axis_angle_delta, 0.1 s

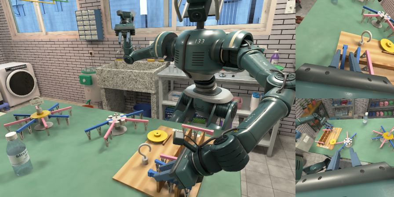R 310 -289 391, 56 56 -61, 71 -71 0, 30. L 609 277 73, 26 -75 -61, -95 -33 0, 26. Base. Camera 896 559 462, -61 -70 -37, -74 67 -4

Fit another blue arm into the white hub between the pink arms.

right position: 0.0 0.0 0.0
left position: 0.0 0.0 0.0; gripper: 0.0
base: 0.0 0.0 0.0
